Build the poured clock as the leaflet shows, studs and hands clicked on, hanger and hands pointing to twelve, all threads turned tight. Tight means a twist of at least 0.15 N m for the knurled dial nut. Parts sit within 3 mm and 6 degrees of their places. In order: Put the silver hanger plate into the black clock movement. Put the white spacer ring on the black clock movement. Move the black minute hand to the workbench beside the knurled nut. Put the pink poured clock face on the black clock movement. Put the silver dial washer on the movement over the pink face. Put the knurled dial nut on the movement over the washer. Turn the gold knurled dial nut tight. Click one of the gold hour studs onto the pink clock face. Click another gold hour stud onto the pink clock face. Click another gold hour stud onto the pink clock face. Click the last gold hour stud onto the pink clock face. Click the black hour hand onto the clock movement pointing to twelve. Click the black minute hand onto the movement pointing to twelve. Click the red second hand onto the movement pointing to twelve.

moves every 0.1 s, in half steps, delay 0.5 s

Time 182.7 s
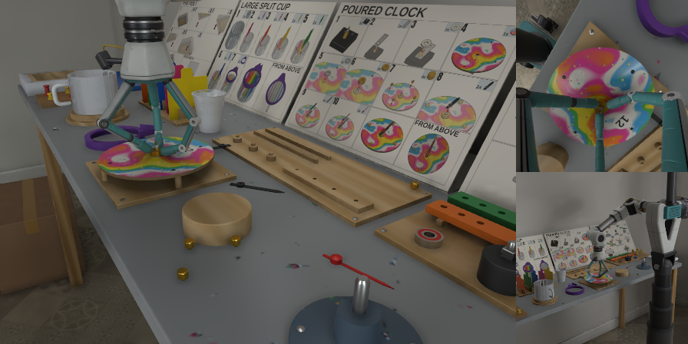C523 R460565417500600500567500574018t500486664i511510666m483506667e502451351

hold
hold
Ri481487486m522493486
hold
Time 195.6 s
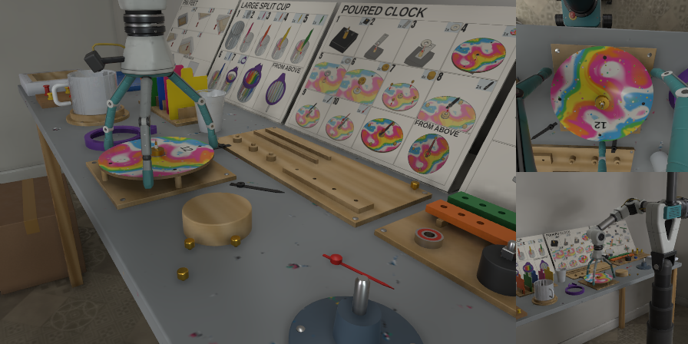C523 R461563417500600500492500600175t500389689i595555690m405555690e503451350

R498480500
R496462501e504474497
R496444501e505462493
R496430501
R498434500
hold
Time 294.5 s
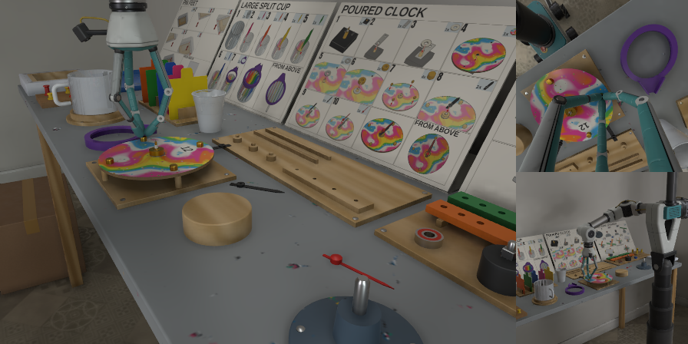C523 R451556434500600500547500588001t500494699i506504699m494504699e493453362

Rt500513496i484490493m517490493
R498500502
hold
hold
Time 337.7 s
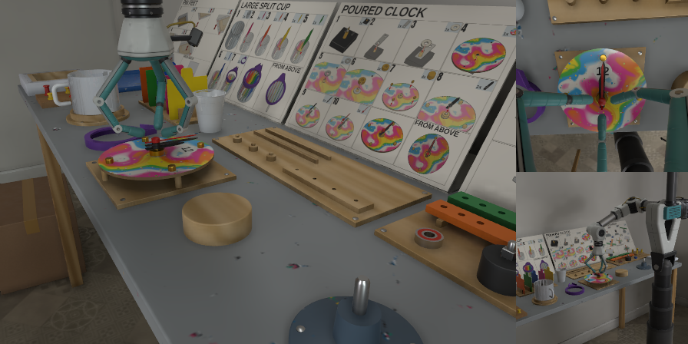C523 R461555417500600501499501400038t500474667i522513668m478512668e504449348

R491404471556498485500
R492422479543500489500e515472443
R494448489527500493500e510480462
hold
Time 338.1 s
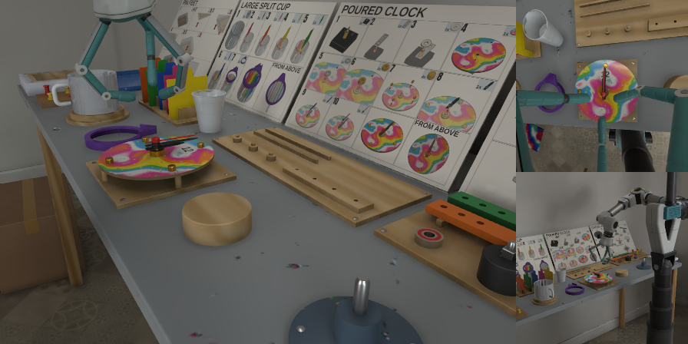C523 R461535414512593534501534406044t500471667i524514668m476514668e511431334

R498488498
hold
hold
hold
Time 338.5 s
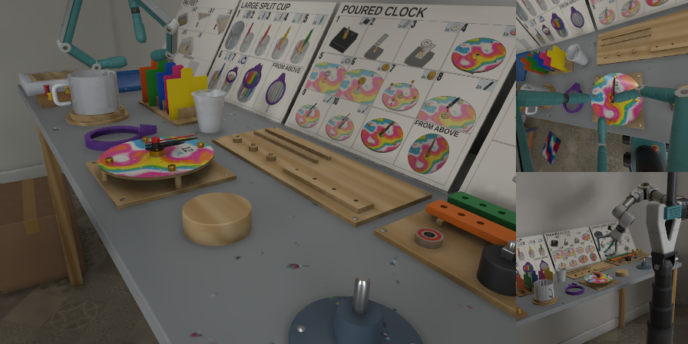C523 R461522412517581556504556417044t500471667i524514668m476514668e513426325

hold
hold
hold
hold
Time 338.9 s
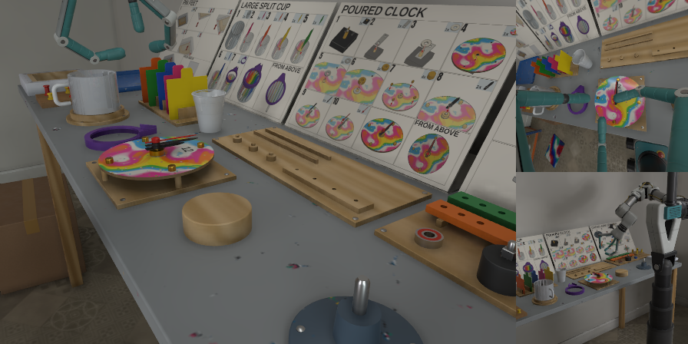C523 R461520412518579559505559420044t500471667i524514668m476514668e513425323

hold
hold
hold
R496498501
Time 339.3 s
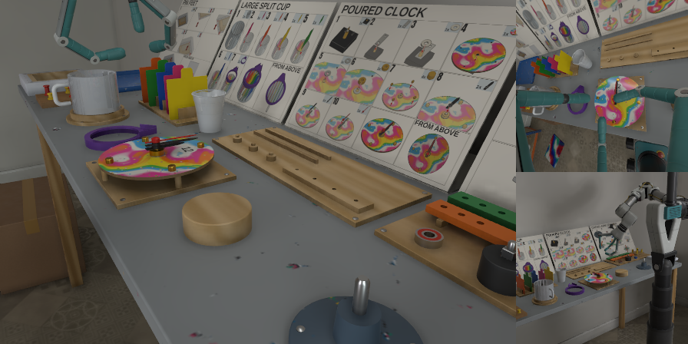C523 R461520412518579559505559420044t500471667i524514668m476514668e513425323

hold
hold
hold
hold
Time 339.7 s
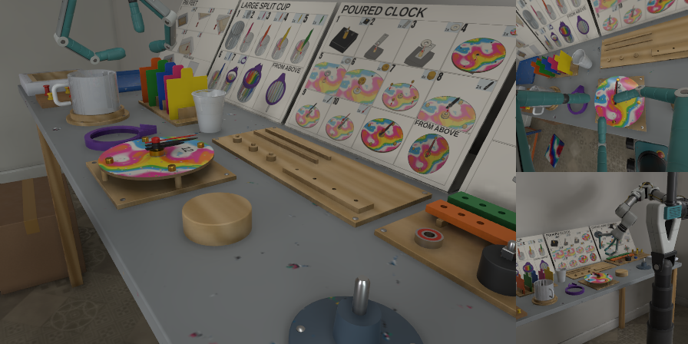C523 R461520412518579559505559420044t500471667i524514668m476514668e513425323

done
